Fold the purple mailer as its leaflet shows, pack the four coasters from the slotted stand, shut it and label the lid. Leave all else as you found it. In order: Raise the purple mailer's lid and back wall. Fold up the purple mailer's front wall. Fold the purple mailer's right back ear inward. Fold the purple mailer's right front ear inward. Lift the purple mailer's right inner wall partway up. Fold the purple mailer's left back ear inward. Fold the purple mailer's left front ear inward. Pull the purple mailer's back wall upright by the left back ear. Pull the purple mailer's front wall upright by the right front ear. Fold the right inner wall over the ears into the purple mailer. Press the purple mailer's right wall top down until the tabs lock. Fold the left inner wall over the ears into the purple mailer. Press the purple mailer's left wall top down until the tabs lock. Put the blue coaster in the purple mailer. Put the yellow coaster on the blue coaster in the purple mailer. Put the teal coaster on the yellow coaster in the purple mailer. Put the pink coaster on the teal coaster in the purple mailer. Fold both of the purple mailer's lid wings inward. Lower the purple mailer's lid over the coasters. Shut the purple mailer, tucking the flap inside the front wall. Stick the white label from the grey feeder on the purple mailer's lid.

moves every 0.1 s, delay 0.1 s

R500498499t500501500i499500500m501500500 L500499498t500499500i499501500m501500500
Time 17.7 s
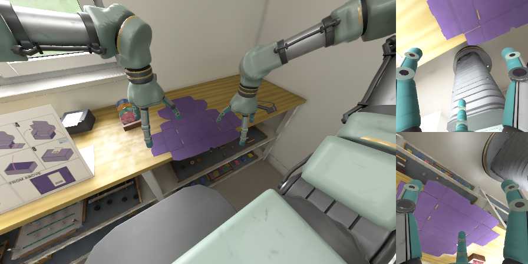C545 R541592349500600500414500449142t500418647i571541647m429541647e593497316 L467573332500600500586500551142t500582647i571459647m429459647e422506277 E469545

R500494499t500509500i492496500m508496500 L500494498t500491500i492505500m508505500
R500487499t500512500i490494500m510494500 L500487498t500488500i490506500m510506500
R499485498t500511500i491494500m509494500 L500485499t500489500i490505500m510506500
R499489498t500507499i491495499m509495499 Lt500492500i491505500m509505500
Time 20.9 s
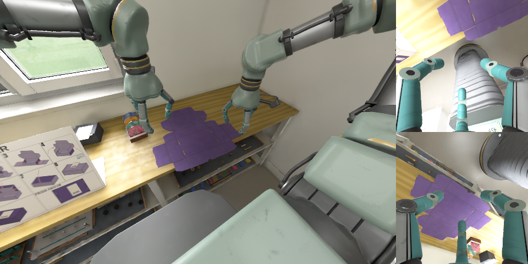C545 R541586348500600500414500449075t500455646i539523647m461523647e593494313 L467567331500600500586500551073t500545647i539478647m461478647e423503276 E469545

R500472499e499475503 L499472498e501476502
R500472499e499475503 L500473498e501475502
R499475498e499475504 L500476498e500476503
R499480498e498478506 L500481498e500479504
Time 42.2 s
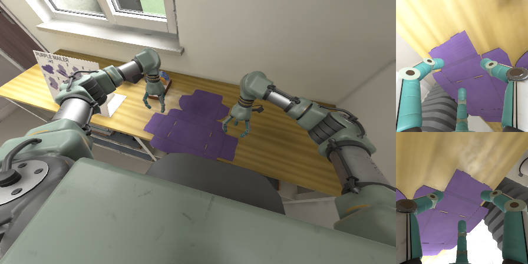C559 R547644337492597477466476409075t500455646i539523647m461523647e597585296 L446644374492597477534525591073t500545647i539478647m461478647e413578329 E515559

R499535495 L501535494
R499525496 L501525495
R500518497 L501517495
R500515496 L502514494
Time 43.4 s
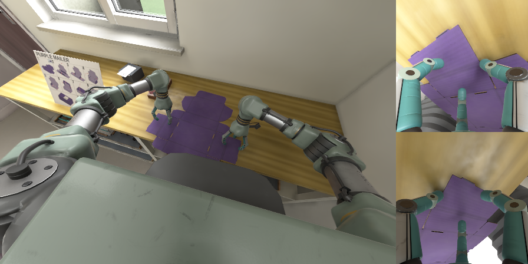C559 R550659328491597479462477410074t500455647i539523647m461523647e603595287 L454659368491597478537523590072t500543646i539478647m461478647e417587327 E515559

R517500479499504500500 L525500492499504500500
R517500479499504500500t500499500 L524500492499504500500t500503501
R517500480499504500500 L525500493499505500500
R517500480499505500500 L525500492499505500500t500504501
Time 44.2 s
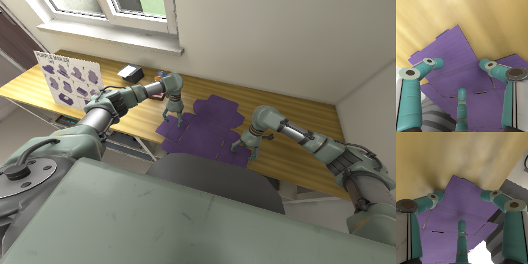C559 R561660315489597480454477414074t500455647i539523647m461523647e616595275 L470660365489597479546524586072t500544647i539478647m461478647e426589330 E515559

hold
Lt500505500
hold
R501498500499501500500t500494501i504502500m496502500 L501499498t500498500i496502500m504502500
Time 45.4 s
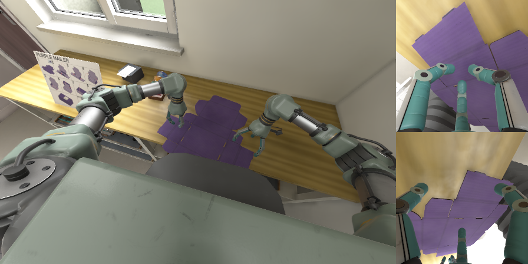C559 R565652327473594480435467431125t500428646i561535646m439535646e616590278 L474653353492599485547517587022t500518647i517490647m483490647e417587328 E515559

R505495526497522509500t500501500 L509500456506499497500t500498499i498501499m502501499e487511489
R505495525497522508500 L510500456506499497500t500491496i489506495m511506495
R505494525497521508500 L510500456505499496500t500486493i484510490m516510490
R504494525497521509500 L510500456505500496500t500483491i480512486m520512486
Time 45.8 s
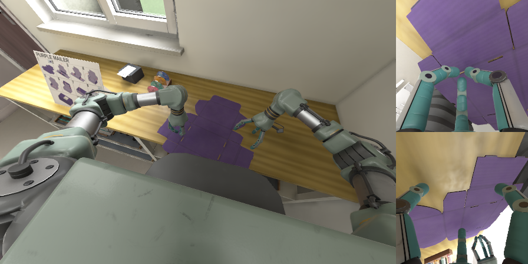C559 R566650337458590485424457451125t500429647i561535646m439535646e615590279 L478653339496600493546509588004t500511643i508495643m492495643e412590324 E515559

R504494525497521509500 L509500456505500496500t500507504i506496504m494497504
R503494525497522509500 L509500456506499497500t500506504i504497504m496497504
R504494525497522508500 L510500456506499497500t500506504i507496505m493496505
R504494524497521508500 L510500456506499497500t500498500i498501500m502500500
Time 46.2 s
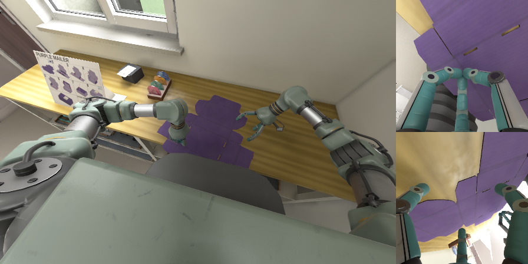C559 R567648346446584494420447474125t500429647i561535646m439535646e613590281 L481654324500600500546500589007t500513645i509495644m491495644e411593321 E515559

R504495524497521508500 L510501456506499497500t500501501i502499502m498498502
R503495525497521509500 L509500458505499497500i502499501e510518493
R503495525497521509500 L506500470
R504494525497521508500 L503499484502500499500
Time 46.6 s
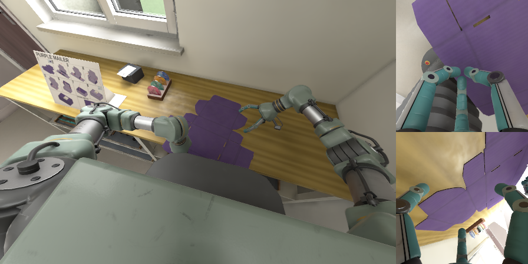C559 R568646356438578505422438496125t500429647i561535646m439535646e611591283 L484654310503600506545493589011t500514647i512494646m489493647e414599319 E515559

R504494524497522508500 Lm499500500
R503494523497521508500
R502496516498515506500
hold
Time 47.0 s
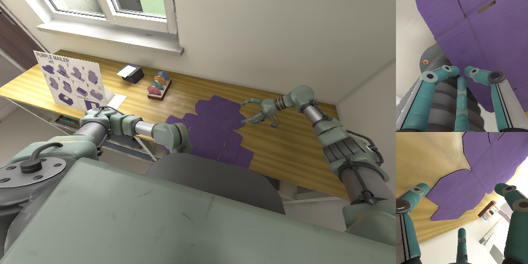C559 R570645365433572518430431518125t500429647i561535646m439535646e610592284 L485654308504600508545491589012t500514647i512493646m488493647e415599319 E515559

hold
hold
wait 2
R499498498
L501499500
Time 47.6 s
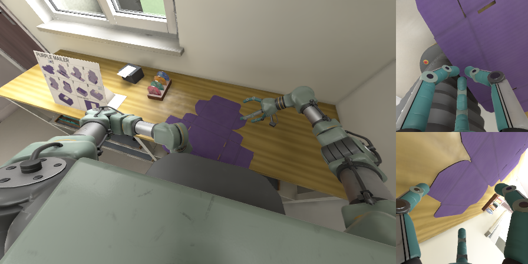C559 R570645366433571521432430521125t500429646i561535646m439535646e609592284 L485654308504600508545491589012t500514647i512493646m488493647e415599319 E515559

R498498499
L501499499
R499498499
hold
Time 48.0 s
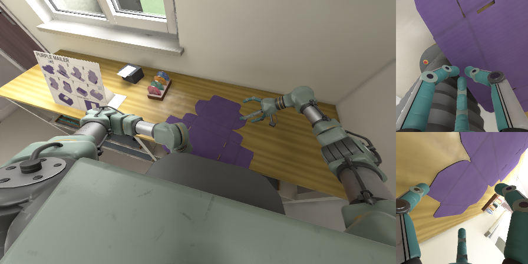C559 R570645366433571521432430521125t500429646i561535646m439535646e609592284 L485654308504600508545491589012t500514647i512493646m488493647e415599319 E515559

hold
R497503500 L501509497500499500500
R494507502500499500500 L502518496
R492510503 L502522496
R492510504500498500500 L501518497
L500514498
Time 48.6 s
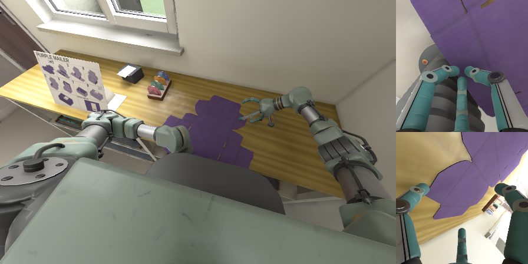C559 R568647367432571520432430520125t500429647i561535646m439535646e607593285 L486659307504600507544492589012t500514647i512493646m488493647e415603317 E515559

R497502500 L500511499
R499499499 L500512499
L500512499
L500509498
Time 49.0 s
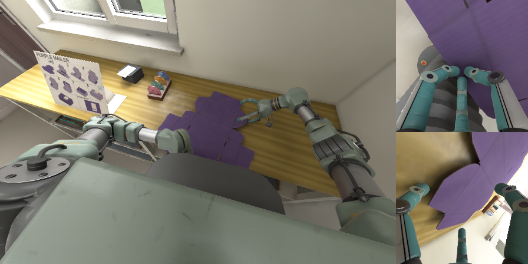C559 R567649368432571519432430519125t500429646i561535646m439535646e605593287 L486664307504600508544491589012t500514646i512493646m488493647e415606314 E515559

hold
hold
L499502499
Lt500503502
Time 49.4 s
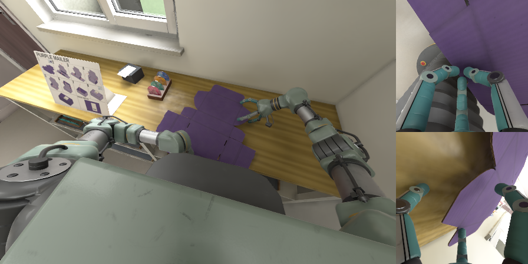C559 R567649368432571519432430519125t500429646i561535646m439536646e605593287 L486666307504600508544491589011t500512646i512493646m488493647e415606314 E515559

Rt500504500i496498500m504497500 Lt500504502
R500500499t500512500i489494500m511493500
R500502499i489494500m511493500 Lt500505502
R499503500t500508500i489494500m511493500
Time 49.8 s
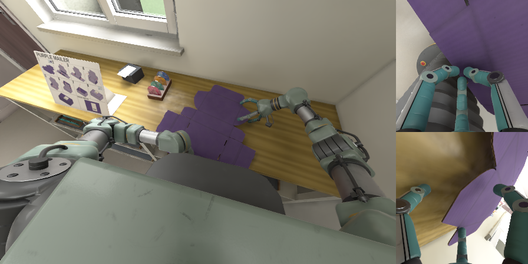C559 R567649368432571519432430519110t500437647i554531646m445532646e604593287 L486666307504600508544491589011t500512646i512493646m488493647e415606314 E515559

R498503500t500504500i489494500m497501500 Lt500505503
R498502500t500504500i489494500 Lt500506503
R498501500t500506500i489494500
R498501501t500508500i490494500
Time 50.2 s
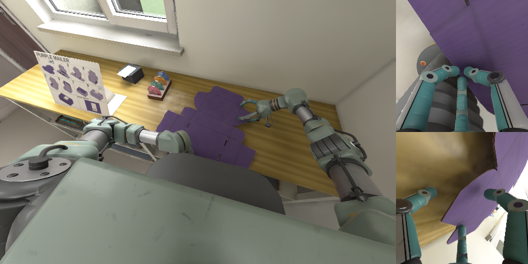C559 R567651368432571519432430519095t500444647i541524646m446531646e603593288 L486666307504600508544491589011t500513646i512493646m488493647e415606314 E515559

R498502501t500509500i490494500 Lt500506503
R498502501t500508500i490494500
R498501500t500511500i496497500 Lt500507503
R498501500t500512500i496497500
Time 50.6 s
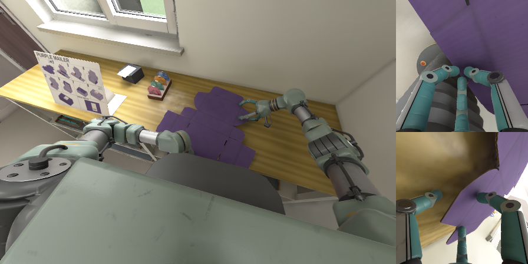C559 R566652369432571519432430519080t500455647i530518647m445532646e602594289 L486666307504600508544491589011t500513646i512493646m488493647e415606314 E515559

R498501501t500512500i497498500
R497502501t500502499i495497499m506497500 Lt500507503
R497501501t500508497i485492495m518490500
R498502501t500515494i476486489m529483497 Lt500508503
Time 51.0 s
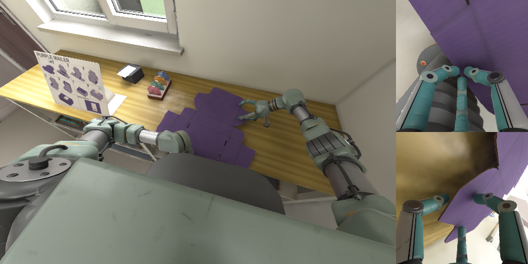C559 R566652370432571519432430520067t500465646i526515646m448530646e600594290 L486666307504600508544491589011t500513646i512493646m488493647e415606314 E515559

R498502500t500522492i474484486m532481493
R498502500t500518494i479487489m525486493
R497501501t500513497i487491495m513493496
R497501501t500506501i497496503m500501502 Lt500508503
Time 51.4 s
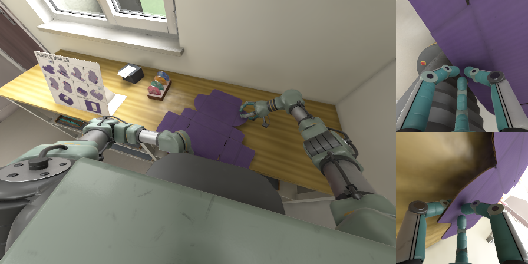C559 R565654370432571519432429519011t500484640i500504635m482510640e599594291 L486666307504600508544491589012t500514646i512493646m488493647e415606314 E515559

R497501501t500504502i503497505m493504504
R496502500t500501501i506499505m490506504 Lt500509503
R496502500t500500501i508500506m490506503
R496502500t500499501i509502506m491505502 L500501500500499500500
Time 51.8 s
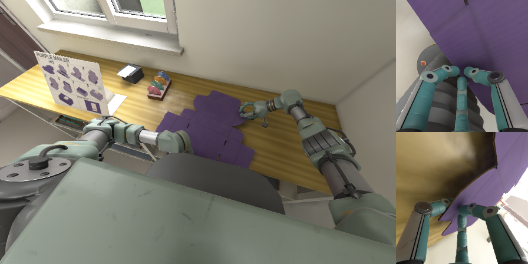C559 R565654371432571519432429519016t500483644i499503639m476514644e598594292 L486666307504600508544491589011t500513646i512493646m488493647e415606314 E515559

R496502500t500499501i509502506m493504502 Lt500510504
R496502500t500499500i509501504m494503501
R496502500
Rt500500499i506500503m497502500
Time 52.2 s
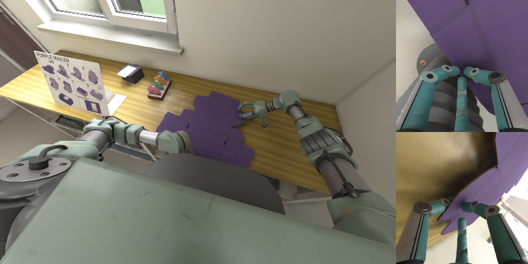C559 R564655372432571519432429520029t500479646i505507643m467519646e596594293 L486666307504600508543491590012t500513646i512493646m488493647e415606314 E515559

Rt500501500i505500502m497502500 Lt500510505
Rt500500501i505500502
hold
Rt500501500 L500502501t500510504
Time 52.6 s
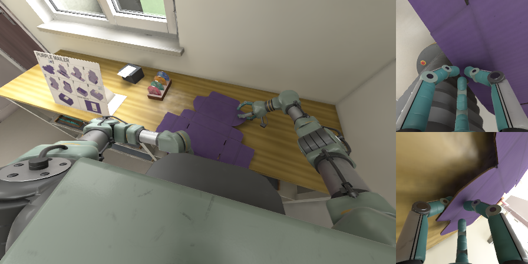C559 R564656372432571519432429519034t500477647i508508645m464521646e596594293 L486666307504600508543491590012t500514647i512493646m488493647e415606314 E515559

hold
L500501501t500511504
L500497501
L500492501
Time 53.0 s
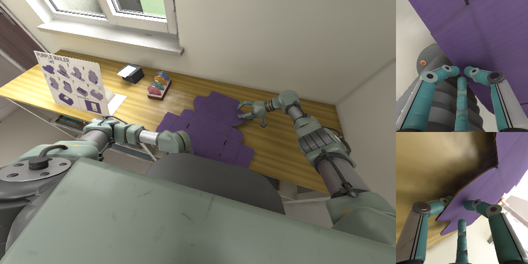C559 R564656372432571519432429519035t500477647i508508645m464521646e596594293 L486666307504600508543491590012t500514647i512493646m488493647e415606314 E515559

Rm499500500 L500487501t500511503
L500485501t500510503
Ri503499501 L500485501
L500484501t500502501
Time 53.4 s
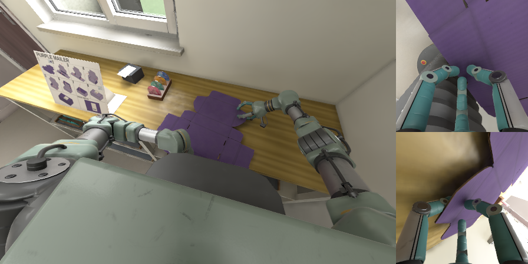C559 R564656371432571519432430519036t500477647i511507646m463521646e596594293 L486662307504600508543491590018t500522649i512493646m488493647e415604316 E515559

L500481510502500499500t500495499
L501479518504500497500t500492497
L501483522510500494500t500493497
L501488521515500491500t500496498e484503488
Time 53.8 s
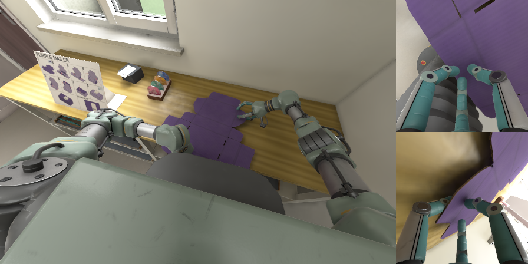C559 R564656371432571519432430520036t500478647i512507646m463521646e596594292 L486656311506599511543488590014t500517648i512493646m488493647e414600318 E515559

L501495516518500490500t500498499
L501499514519500489500
L502501512520500489500
L502502512520500488500
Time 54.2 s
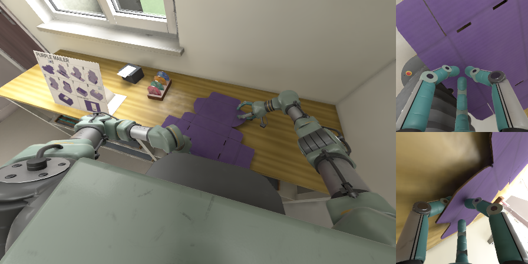C559 R564656371432571519432430520036t500478647i512507646m463521646e596594292 L487654318517594530540465585012t500515647i512493646m488493647e408604311 E515559

L502502512520500488500
L502502512520500488500
L502502513520500489500
L503502513520500489500
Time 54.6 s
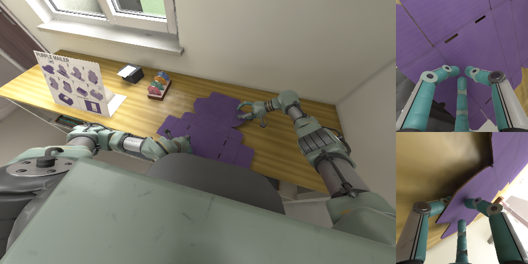C559 R564656371432571519432430520036t500478647i512507646m463521646e596594292 L488655323529581551533441574012t500515646i512493646m488493647e401607303 E515559

L502503513520500489500
L502503512520500489500
L502506507514501492500
L501509503
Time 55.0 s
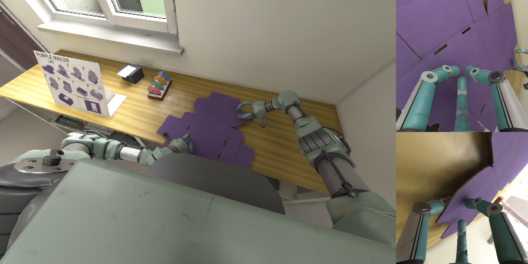C559 R564656372432571519432430520036t500478647i512507646m463521646e596594293 L489656328538563568525422558012t500515646i512493646m488493647e398609297 E515559

L500511500
L500512500
L500512499
L500512499
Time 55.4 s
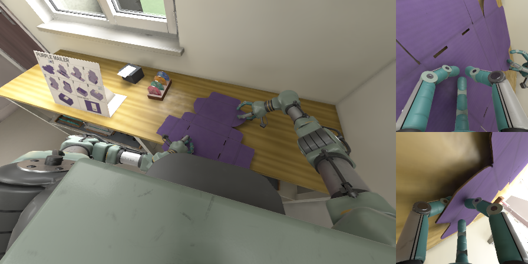C559 R564656372432571519432430520036t500478647i512507646m463521646e596594293 L490660329540559570523420555012t500515646i512494646m488493647e398610296 E515559

Rt500491500i514508501m510494501 L500509499i500498501
Rt500489500 Li501495502
Rt500490499i511507500m509495500 Lm500495501
Rt500495499 Li502493502
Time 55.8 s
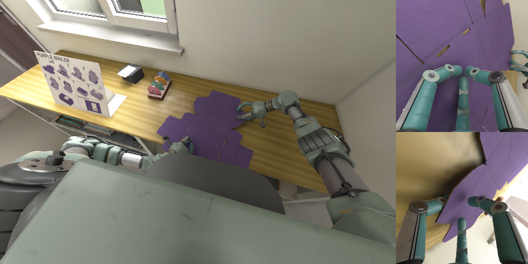C559 R564656372432571519432430519045t500469647i523513647m471516647e596594293 L490662329541559570523419554010t500515646i512499645m487497646e398610296 E515559

L501504500i502492503m500494501
R500498499t500497500i504502500m498501500 Li503491503m500493502
R499495499502498499500t500498500 Li503490503m500492502
R499491499503496499500 Li503489503m500491502
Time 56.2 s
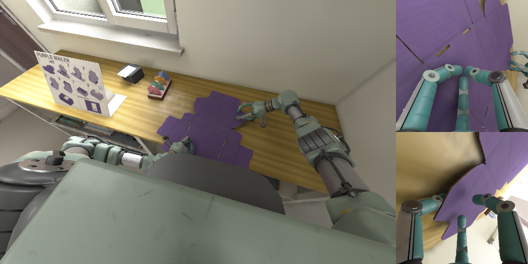C559 R564656372432571519432430519050t500464646i527516647m473515647e596594293 L490662329540559570524419554010t500515646i512499645m488497645e399610296 E515559

R499488499503495499500t500501500m499501500 Li503488503m500490502
R498487500503494499500t500502500 Li503487503
R498487500503494499500t500503500 Li503487504m499489503
R497487500503493499500t500503500 Li503486504
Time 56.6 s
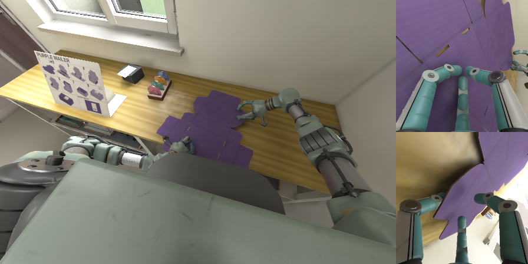C559 R563653372432571518430430513053t500463646i529517647m471516647e596592294 L490662329540559570523419554010t500515646i512498645m488496646e398610296 E515559

R497487500504494499500t500503500 Li503485504m499489503
R497486500504493499500t500503500 Li503484504m499488503
R497482496505489496500t500503500 L500506499499500500500i503484504
R496477492507485493500t500503500 Li503483504
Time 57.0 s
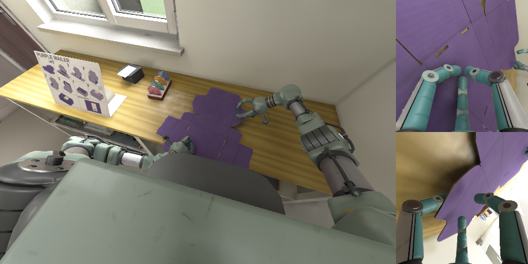C559 R563649372432571515428430504051t500465647i529517647m471517647e597591294 L490661330541558570523419554011t500515646i512496646m488495646e399610296 E515559

R496474488508482491500t500503500 Li503483504m498488502
R496474487509481491500 Li503482504m498488502
R496475487509480491500t500503499 Lm498487502
R495477487509480491500 Li503481504
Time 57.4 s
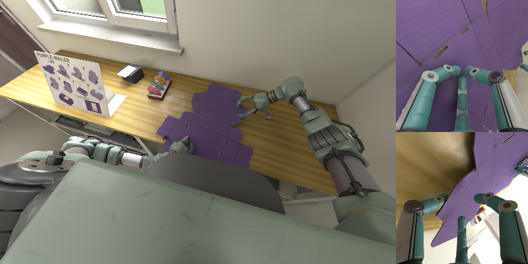C559 R561641368436577509423438482051t500466647i529517647m471517647e602588293 L490661330540558571523419553011t500515646i512496646m488494647e398610296 E515559

R495479486509481491500 Li503481504
R494480485510481492500e512491496 Li503480504
R494481484511481492500e513492495 Li504480504
R493482484512481493500e512493494 Li504480504m499487502
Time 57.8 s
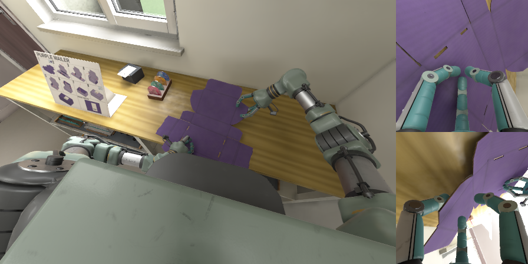C559 R560634363443582504424450458050t500467647i529517647m471517647e606585291 L490661330540558571523418553011t500515646i512495646m488493647e398610296 E515559

R493483484512481493500 Li504479504
R492484484511481493500
R492485483511481492500
R492485482510481492500t500503499 Li504479504m498488502
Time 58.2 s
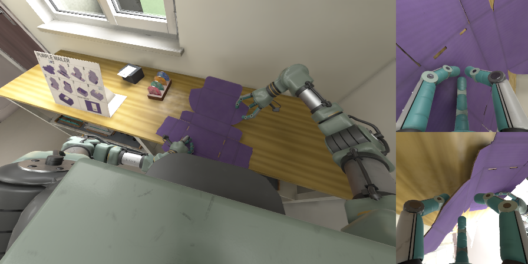C559 R558629358450586504433464435051t500467647i529517647m471517647e610584289 L490661330540558571523418553012t500515646i512494646m488493647e398610296 E515559

R493486482510481492500
R493486481510480493500
R492486480509480493500
R490485477509480493500 Li505478504
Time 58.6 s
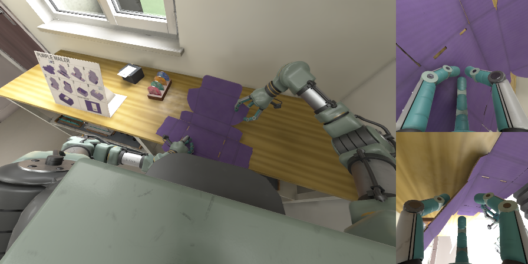C559 R556625352457590504447479418050t500467647i529517647m471517647e613582287 L490661330540558571523418553012t500515646i512494646m488492647e398610296 E515559

R487484472509480493500
R484484466509480493500
R480485459509480493500
R478487454509480493500
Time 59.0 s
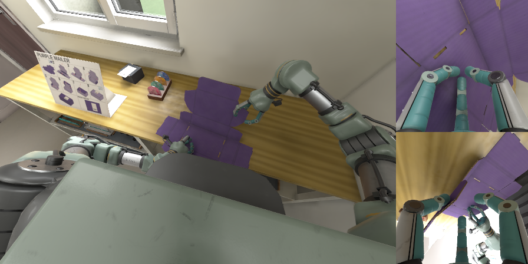C559 R551620342464593505467493406050t500467646i529517647m471517647e616580285 L490661330540558571523418553012t500515646i512494646m488492647e398610296 E515559

R476491451508481494500 Li505477504
R475496449505482495500 Lm498489501
R475502448501486498500t500501500
R475508447497490501500e498512496
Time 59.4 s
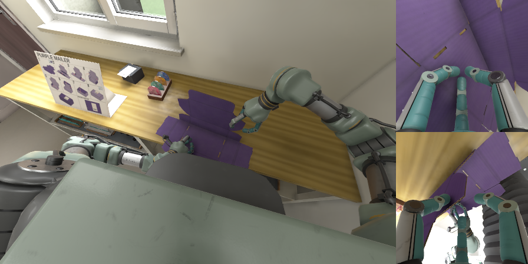C559 R543618325470595506489503401050t500468646i529517647m471517647e618579284 L490661330540557571523418553012t500515646i512494646m488492646e399610296 E515559

R475515448494493504500 Li506477504m498490502
R476521450493493504500
R478528453493494505500 Li506476505m498490503
R480531457493494504500
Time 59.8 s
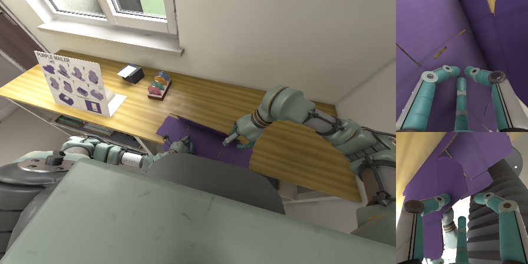C559 R535623308466594498498497400050t500467647i529517647m471517647e617586281 L490661330540557571523418553012t500515646i512494646m488492646e399610297 E515559

R485528466494496504500 Lm498491503
R490521478496497503500
R494516486498498502500
R495514489498498501500t500501500 Li507475504
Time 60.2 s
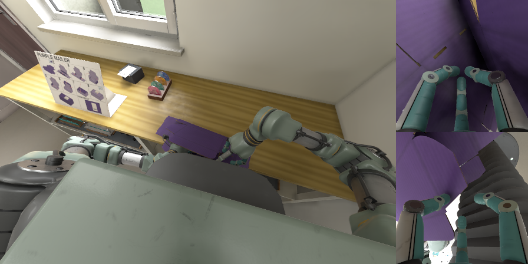C559 R530632297463592491503491400050t500467647i529517647m471517647e615594277 L490661330540557571523418553012t500515646i512494647m488492647e399610297 E515559

R497509492
R498505495 Lm498492502
L500508497t500502501
Li507474503m497491502
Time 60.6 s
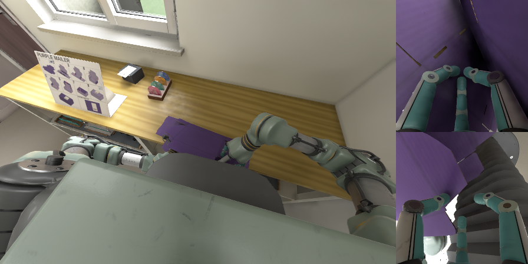C559 R529635295462592490504491401051t500466647i529517647m471517647e615596276 L490661330541557571523418553010t500512646i512495647m488493647e398610296 E515559

Lt500503501i507473503
Lt500504501
R500501499 L501508498 B499501500
R501501500t500502499 L502508499i507472504 B498502500
R503501502 L504508500t500504501m497491503 B496503499
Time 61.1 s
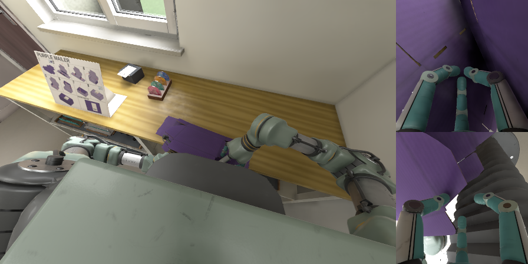C559 R529635295462592490504491401051t500466647i529517647m471517647e615596275 L490661330541557571523418552011t500513646i512495646m488493646e398610296 E515559

R504501503 L505508502 B495504499
R506500505499499500500t500503500e502502497 L506507503t500504501i507471504 B493505499
R507500506 L508507504497499501500t500504501 B492507498
R508501507 L509508505t500504501i507470504m496491503 B490508498
